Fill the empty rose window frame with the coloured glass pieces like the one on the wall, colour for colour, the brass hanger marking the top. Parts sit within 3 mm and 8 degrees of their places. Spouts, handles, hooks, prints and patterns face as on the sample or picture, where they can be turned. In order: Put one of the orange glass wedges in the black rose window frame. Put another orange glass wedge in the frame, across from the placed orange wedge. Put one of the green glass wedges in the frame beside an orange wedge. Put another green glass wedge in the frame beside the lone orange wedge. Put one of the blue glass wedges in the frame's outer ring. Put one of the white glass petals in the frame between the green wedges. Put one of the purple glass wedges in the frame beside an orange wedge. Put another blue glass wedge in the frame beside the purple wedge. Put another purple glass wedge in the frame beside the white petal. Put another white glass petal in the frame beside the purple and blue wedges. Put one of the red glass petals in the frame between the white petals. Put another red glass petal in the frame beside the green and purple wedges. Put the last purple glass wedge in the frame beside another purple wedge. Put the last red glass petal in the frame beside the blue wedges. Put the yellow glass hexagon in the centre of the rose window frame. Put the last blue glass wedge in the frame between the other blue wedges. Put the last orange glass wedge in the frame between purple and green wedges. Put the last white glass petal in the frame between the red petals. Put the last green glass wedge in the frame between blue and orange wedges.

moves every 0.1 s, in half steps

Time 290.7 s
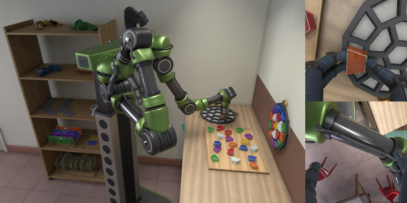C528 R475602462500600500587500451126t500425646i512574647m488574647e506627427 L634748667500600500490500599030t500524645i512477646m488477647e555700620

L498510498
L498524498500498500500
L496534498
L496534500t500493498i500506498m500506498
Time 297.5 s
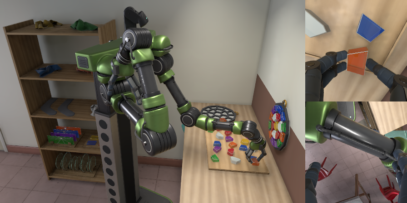C528 R475603461500600500587500451126t500425646i512574647m488574647e506627427 L649747537500600500599500511030t500525645i512477646m488478647e556697578

L491472568500488500500
L489478590500486500500
L487484608500482500500
L486488622500478500500
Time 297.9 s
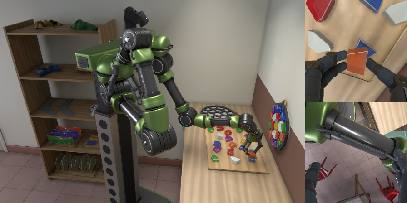C528 R475603461500600500587500451126t500425646i512574647m488574647e506627427 L647743551500600500598500519030t500525645i512477646m488478647e553700584

L484492630500474500500
L484494634500472500500
L484496634500470500500
L484498634500468500500
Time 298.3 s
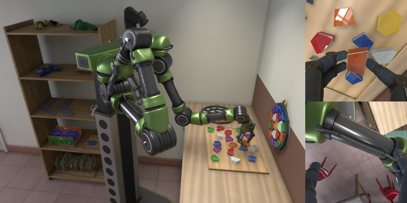C528 R475603462500600500587500451126t500425646i512574647m488574647e506627427 L645742575500600499594500535030t500525645i512477646m488478647e547704593

L484498636502466502500
L484498636502464502500
L484498636502462500500
L484498634500460500500
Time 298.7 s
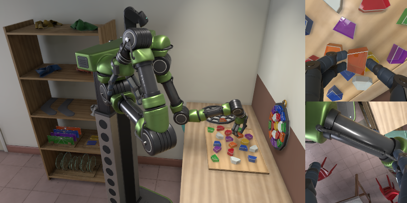C528 R475603462500600500587500451126t500425646i512574647m488574647e506627427 L642742599500600500584500555030t500525645i512477646m488478647e544706600

L482500634500460500500
L482498634500460500500
L482498634502460500500
L484498634502460500500
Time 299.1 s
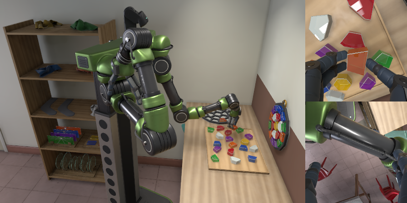C528 R475603462500600500587500451126t500425646i512574647m488574647e506627427 L639742623500600499567501574030t500525645i512477646m488478647e544706606

L484500634502460500500
L484500634502460500500
L484498636502460500500
L484498636502460500500
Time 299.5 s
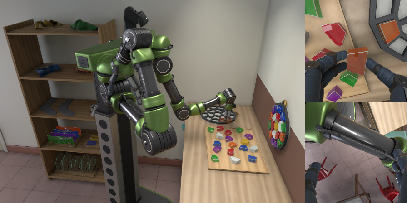C528 R475602462500600500587500451126t500425646i512574647m488574647e506627427 L637742647500600500547500588030t500525645i512477646m488478647e547705612

L482500634500462500500
L482500634500462500500
L484500634502464500500
L484500634502466500500
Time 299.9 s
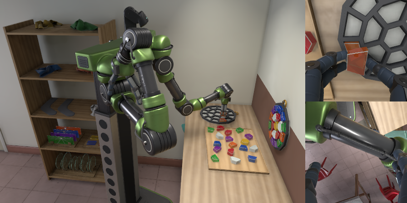C528 R475602462500600500587500451126t500425646i512574647m488574647e506627427 L634742671500600499525501597030t500525645i512477646m488478647e552701621

L484502634502468500500
L482502634502470500500
L482504632502472500500
L482506630502474500500
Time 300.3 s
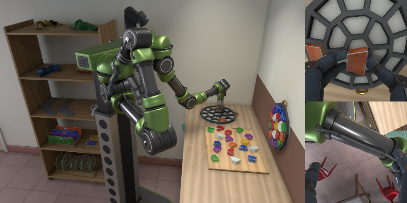C528 R475602462500600500587500451126t500425646i512574647m488574647e506627427 L632743695500600500506500600030t500525645i512477646m488478647e558694633

L484508622500478500500
L483510612500480500500
L487514594502484498500
L489516572502488498500
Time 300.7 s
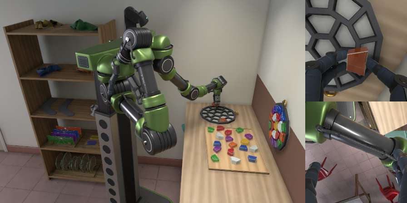C528 R475602462500600500587500451126t500425646i512574647m488574647e506627427 L629746716499600499493501600030t500525645i512477646m488478647e563684645

L493510542
L496502518
hold
hold
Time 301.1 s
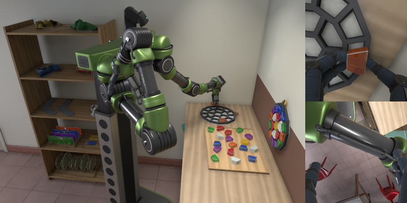C528 R475602462500600500587500451126t500425646i512574647m488574647e506627427 L629748722500600500490500600030t500525645i512477646m488478647e565680649

hold
hold
hold
L496496498
L494496496
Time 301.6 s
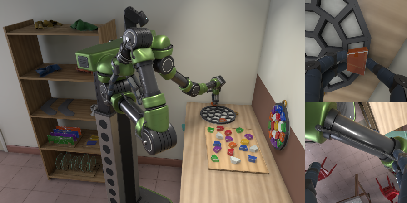C528 R475602462500600500587500451126t500425646i512574647m488574647e506627427 L629748722500600500490500600030t500525645i512477646m488478647e565681649

hold
hold
hold
hold
L496512498
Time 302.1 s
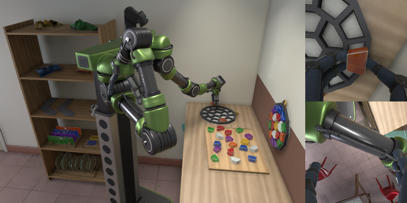C528 R475602462500600500587500451126t500425646i512574647m488574647e506627427 L628748721500600500490500600030t500525645i512477646m488478647e564681649

L496528498
L496536498
L496532498t500494499i500505499m500506498
L496522498t500498500i500502500m500502500
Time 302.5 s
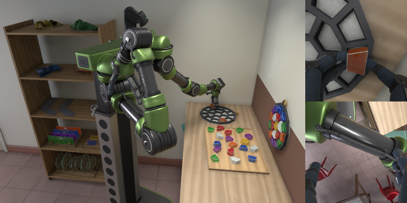C528 R475602462500600500587500451126t500425646i512574647m488574647e506627427 L628753721500600500490500600030t500525645i512477646m488478647e565680649

L498514500t500501500i500499500m500499500
Lt500502500i500498500m500498500
L498500500t500503500i500496500m500497500
Lt500503500m500497500
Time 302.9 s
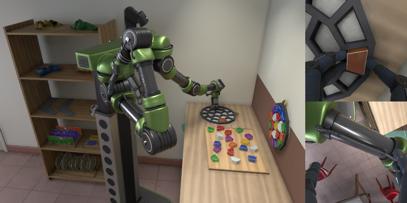C528 R475602462500600500587500451126t500425646i512574647m488574647e506627427 L628756721500600500490500600035t500527645i512475647m488475647e565680650

Lt500501500i500497500m500496500
Lt500501500i500498500m500496500
L498494498i500498500
L498474500t500501500
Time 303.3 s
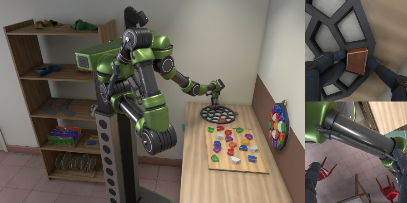C528 R475602462500600500587500451126t500425646i512574647m488574647e506627427 L628755721500600500490500600040t500529645i512472647m488471647e565680649

L498454494t500502501i500498500m500498500
L504448474500498500500
L513458446500496500500t500502500
L523470416500492502500
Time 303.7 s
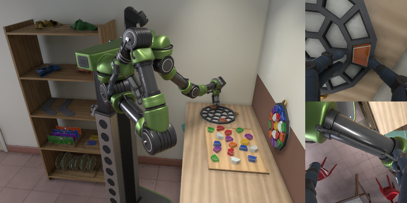C528 R475602462500600500587500451126t500425646i512574647m488574647e506627427 L629748717500600500489500599044t500531646i512470647m488470647e564684646

L531478396500490500500
L534484382500486500500
L534488376498486500500
L536490372498484500500
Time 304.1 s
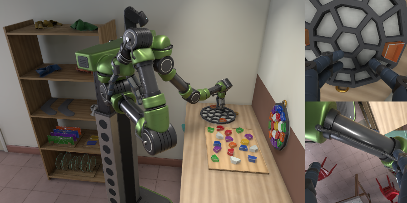C528 R475602462500600500587500451126t500425646i512574647m488574647e506627427 L635745697500600500482500598045t500532645i512470647m488469647e564689636

L536494372498482500500
L536498370500482500500
L536498372500482502500
L538500369500482502500
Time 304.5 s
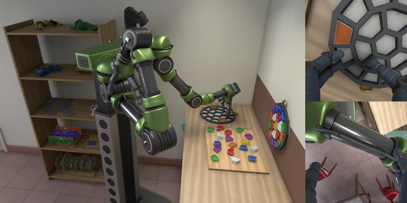C528 R475602462500600500587500451126t500425646i512574647m488574647e506627427 L642745674500600500471500596045t500532645i512470647m488469647e567691626

L538502371498482500500
L538504371498482500500
L536506374498484500500
L534508378500484500500
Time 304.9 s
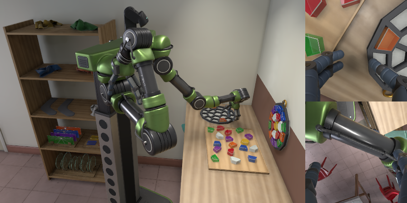C528 R475602462500600500587500451126t500425646i512574647m488574647e506627427 L649746651500600500461500592045t500532645i512470647m488469647e572689617

L533508386500486500500
L527510404498490500500
L521512426498492500500
L509508456
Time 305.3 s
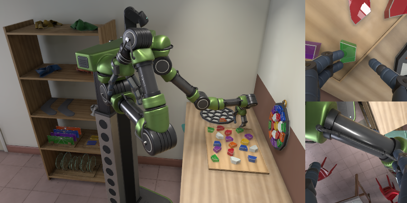C528 R475603462500600500587500451126t500425646i512574647m488574647e506627427 L655748633500600500454500589045t500532645i512470647m488469647e577685610

hold
hold
hold
hold
hold
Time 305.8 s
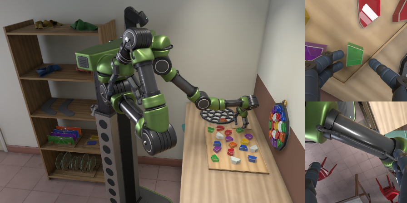C528 R475602462500600500587500451126t500425646i512574647m488574647e506627427 L655748630500600500453500588045t500532645i512470647m488469647e578684609

L500500502
hold
hold
hold
L500514500
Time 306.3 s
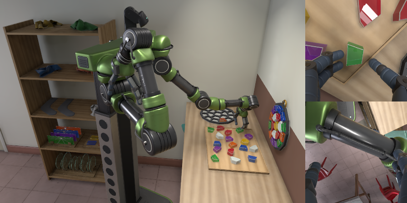C528 R475602462500600500587500451126t500425646i512574647m488574647e506627427 L656748631500600500453500588045t500532645i512470647m488469647e578684609

L500528498
L500534498
L500528498t500496500i500505500m500505499
L498518500t500495500m500506499
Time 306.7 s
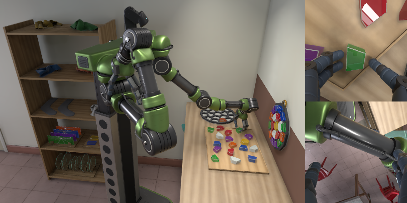C528 R475602462500600500587500451126t500425646i512574647m488574647e506627427 L656754630500600500453500588043t500531645i512471647m488470647e579683609

L498508500t500495500i500505500m500506500
Lt500495500i500505500m500505500
Lt500495500i500505500m500505500
Lt500498500i500506500m500505500
Lt500498499i500502499m500502499
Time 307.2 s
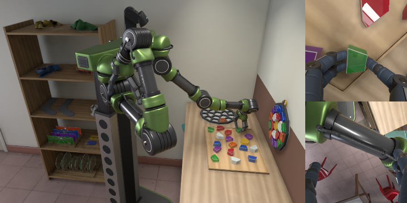C528 R475602462500600500587500451126t500425646i512574647m488574647e506627427 L656755630500600500453500588031t500526646i512477647m488477647e580682609

Lt500494498i500504498m500504498
Lt500489497i500506498m500506498
L498488500i500507498
L498476500t500490497m500507498
L498458500i500508498
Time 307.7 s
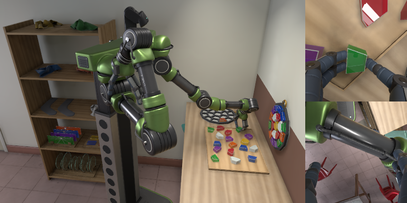C528 R475602462500600500587500451126t500425646i512574647m488574647e506627427 L656753630500600500453500588030t500524645i512477647m488477646e579683609

L496446502500502500500m500508498
L486446514500510500500
L472454526500522500500
L459466541500532500500
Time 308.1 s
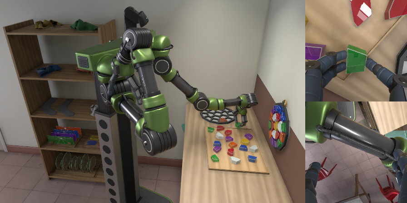C528 R475603462500600500587500451126t500425646i512574647m488574647e506627427 L654744633500600500460500592030t500524645i512477647m488477646e576686609

L449474553500540500500
L439482563500544500500
L433488571500546500500
L429494575500548500500
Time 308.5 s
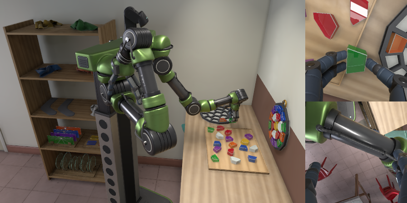C528 R475602462500600500587500451126t500425646i512574647m488574647e506627427 L643741644500600499487501599030t500524645i512477647m488477646e563696612

L427500577500548500500
L425506577502548500500
L427510577502546500500
L429514573500546500500
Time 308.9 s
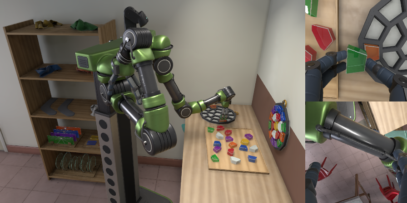C528 R475602462500600500587500451126t500425646i512574647m488574647e506627427 L630743658500600500516500599030t500524645i512477647m488477646e549703615

L435518567500544498500
L443522559500540498500
L453524549502532500500
L470516530502520500500
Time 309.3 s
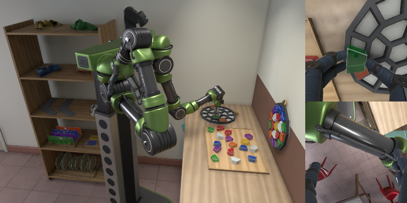C528 R475602462500600500587500451126t500425646i512574647m488574647e506627427 L621747668500600500539500592030t500524645i512477647m488477646e538707616

L484508514
hold
hold
hold
L500514500
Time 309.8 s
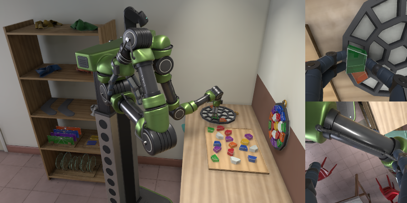C528 R475602462500600500587500451126t500425646i512574647m488574647e506627427 L620747669500600500541500591030t500524645i512477647m488477646e536708616

L500528500
L498538500
L498534500t500493498i500506498m500506498
L498526500t500498500i500502500m500502500
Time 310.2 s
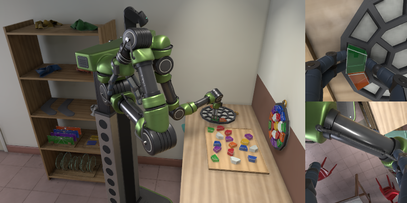C528 R475602462500600500587500451126t500425646i512574647m488574647e506627427 L620753669500600500541500591030t500524645i512477647m488477646e536708616

L498516500t500501500i500499500m500499500
L498508500t500502500i500498500m500498500
Lt500503500i500497500m500497500
Lt500504500i500496500m500496500
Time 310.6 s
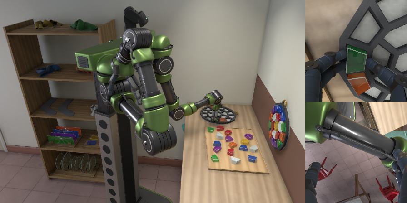C528 R475602462500600500587500451126t500425646i512574647m488574647e506627427 L620756669500600500540500591035t500526645i512475647m488475647e536708615

Lt500503500i500496500
hold
L498494500t500501500
L498474500
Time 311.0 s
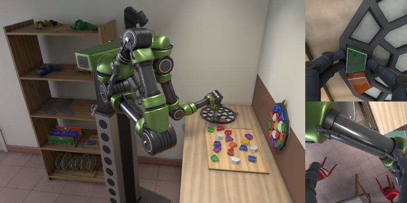C528 R475602462500600500587500451126t500425646i512574647m488574647e506627427 L620755669500600500540500591041t500529645i512471647m488472647e536708615

L496454498t500502500i500499500m500498500
L490450480500498500500
L479460458
L467474434500496500500
